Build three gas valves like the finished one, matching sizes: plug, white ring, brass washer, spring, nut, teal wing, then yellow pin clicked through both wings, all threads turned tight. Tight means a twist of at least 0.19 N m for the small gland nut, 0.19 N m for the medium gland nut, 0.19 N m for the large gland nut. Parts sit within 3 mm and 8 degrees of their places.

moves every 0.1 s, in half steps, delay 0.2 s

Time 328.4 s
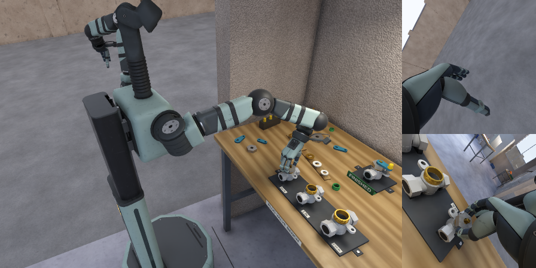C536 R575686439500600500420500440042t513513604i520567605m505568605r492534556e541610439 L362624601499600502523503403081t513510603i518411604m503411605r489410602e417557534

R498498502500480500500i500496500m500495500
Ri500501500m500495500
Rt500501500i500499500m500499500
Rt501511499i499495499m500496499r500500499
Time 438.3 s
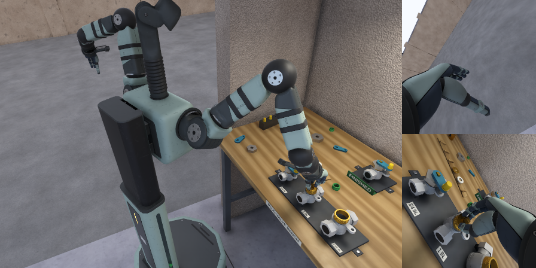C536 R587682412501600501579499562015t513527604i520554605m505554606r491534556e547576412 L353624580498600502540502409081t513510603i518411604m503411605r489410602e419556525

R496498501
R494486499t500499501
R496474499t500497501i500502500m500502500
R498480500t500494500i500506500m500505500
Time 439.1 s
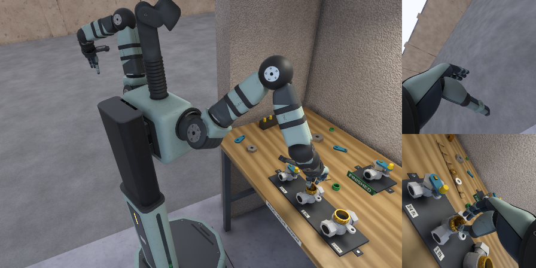C536 R587678412501600500579499561030t513518605i520561605m505561606r491534556e545573413 L354624580498600502540503409081t513510603i518411604m503411605r489410602e419556525

R498498498i500501500
hold
hold
hold
R498488498
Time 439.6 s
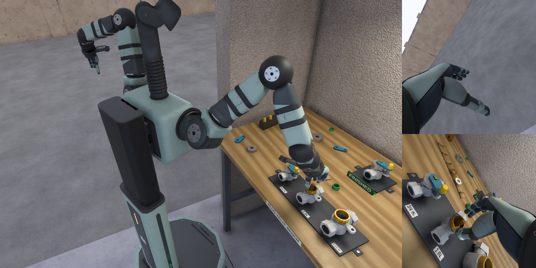C536 R587678412501600500579499561038t513514605i520565605m505564606r491534556e545573413 L354624580498600502540503409081t513510603i518411604m503411605r489410602e419556525

R498476498
R498470498
R498472498
R498482498
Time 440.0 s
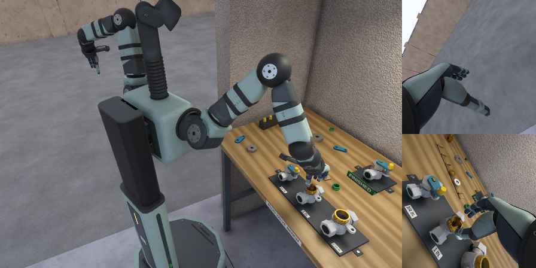C536 R587674412501600500579499562038t513514605i520565605m505564606r491534556e542571415 L354624580498600502540503409081t513510603i518411604m503411605r489410602e419556525

hold
R500498500
hold
B500500501
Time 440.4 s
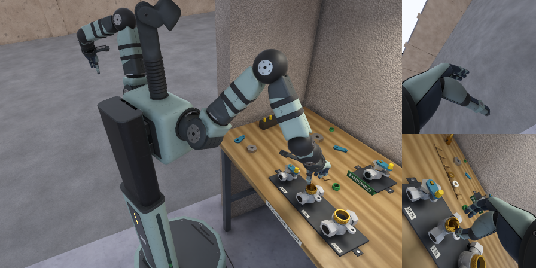C536 R587672412501600500579499562038t513514605i520565605m505564606r491534556e541570415 L354624580498600502540503409081t513510603i518411604m503411605r489410602e419556525

B503496509
B508489525
B513481542
B518476556
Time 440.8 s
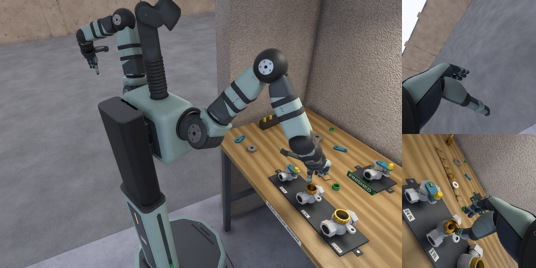C536 R592671419501600500576499565038t513514605i520565605m505564606r491534556e544570418 L350625575499600502545502411081t513510603i518411604m503411605r489410602e419556524

B521472564
B522471568
B521472566
B519475558
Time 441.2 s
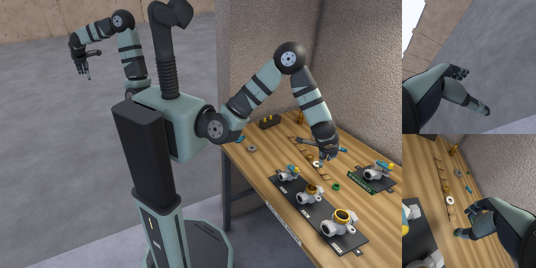C536 R611672444500600501562499578038t513514605i520565605m505564606r491534556e562570434 L344624552498600502561503421081t513510603i518411604m503411605r489410602e420556516

B514481544
B509488529
R493496497
hold
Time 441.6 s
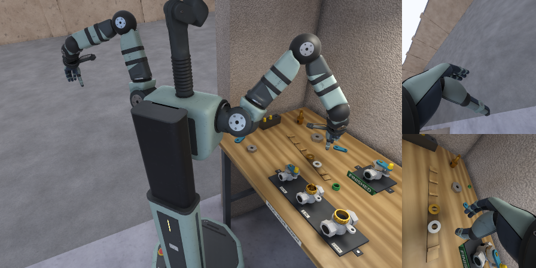C536 R620673462500600500553500585038t513514605i520565605m505564606r491534556e574570448 L342624539497600501569503428081t513510603i518411604m503411605r489410602e422556510

hold
hold
hold
hold
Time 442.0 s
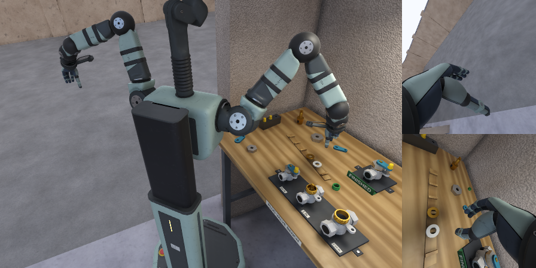C536 R618672462501600501553499585038t513514605i520565605m505564606r491534556e574570449 L341624538498600501570502428081t513510603i518411604m503411605r489410602e422556510

hold
hold
hold
R511504519500502500500t500503500i500498500m500497500
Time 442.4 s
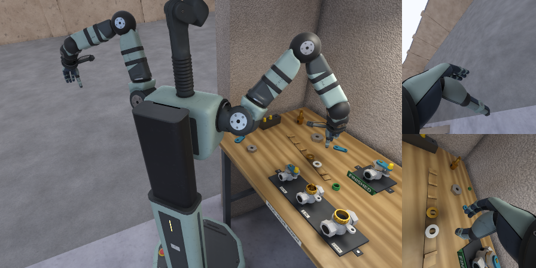C536 R619672462500600501553499585038t513514605i520565605m505564606r491534556e574570449 L341624539498600501570503428081t513510603i518411604m503411605r489410602e422556510

R527512544500506500500i500499500m500498500
R541522568500510500500t500508499i500497500m500496499r500500499
R550526585500512498500t500502500m500499500r501500500
R555528594500514498500m500499500r501500500
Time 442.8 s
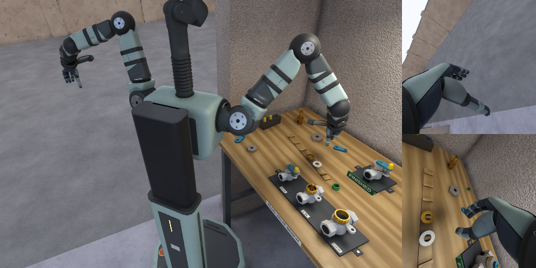C536 R625676473500600501557500582031t513519605i520563605m505561605r491534555e576572454 L341624538498600501570503428081t513510603i518411604m503411605r489410602e422556510

R557528594500514498500t500498500r500500501
R555526593500512498500
R555528594500512500500r499500500
R555530594502514500500
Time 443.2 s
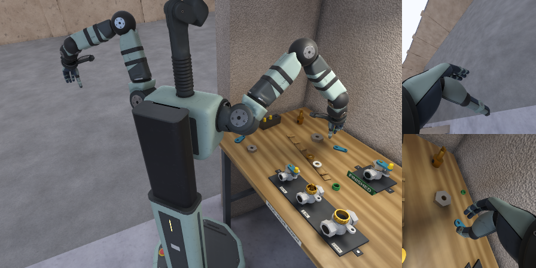C536 R637682494500600500564500577031t512518605i520561605m505561605r492534556e579581466 L341624539498600501570503428081t513510603i518411604m503411605r489410602e422556510

R555530593502514498500
R552528585500512498500
R544526572500510498500
R533522556502508498500
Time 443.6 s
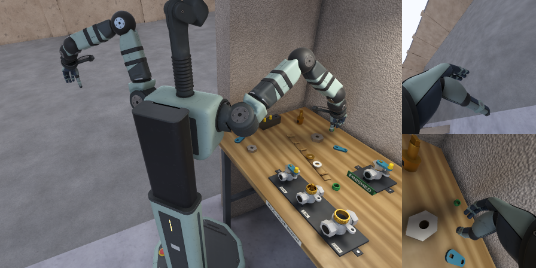C536 R648689513500600500571500570031t512518604i520561605m505561605r491534556e583593475 L341624539498600501570502428081t513510603i518411604m503411605r489410602e422556510

R522518539502506498500
R514516522500504500500
R508516513500502500500
R503510504
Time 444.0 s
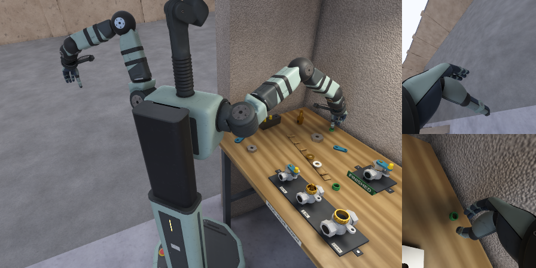C536 R653694521500600500574500567031t512518604i520561605m505561605r491534556e585602479 L341624539498600501570503428081t513510603i518411604m503411605r489410602e422556510

hold
hold
hold
R496506513
R494514523
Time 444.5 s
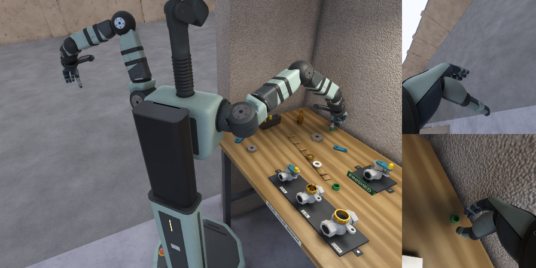C536 R653695521500600500574500567031t512518604i520561605m505561605r491534556e585603480 L341624539498600501570503428081t513510603i518411604m503411605r489410602e422556510

R495518519
R497518507
R498520498
R499518496t500502500i500498500m500498500
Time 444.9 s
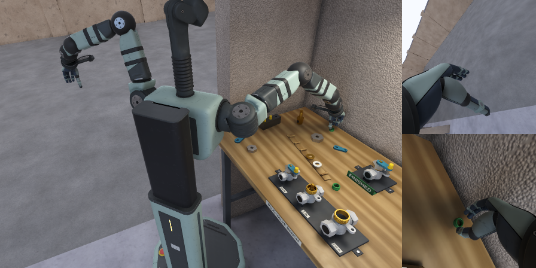C536 R652699525500600500574500567031t512518604i520561605m505561605r491534556e585607482 L341624539498600501570502428081t513510603i518411604m503411605r489410602e422556510

R500512498t500505500i500495500m500495500
Rm500495500
Rt500505500i500495500m500495500
Rt500504500i500495500m500495500
